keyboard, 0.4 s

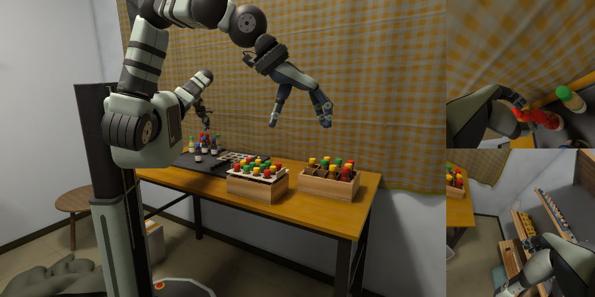R 144 92 508, 0 100 0, 100 0 -10, 81, tips 13 -10 103, 18 89 104, 3 90 105, -11 90 102. L -121 315 1646, 1 100 0, -24 0 -97, 34, tips 13 -16 105, 20 -63 105, 6 -62 105, -8 -34 55. Base. Camera 472, -1 27 96, 100 4 0

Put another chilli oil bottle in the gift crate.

L> a2 f11 w3
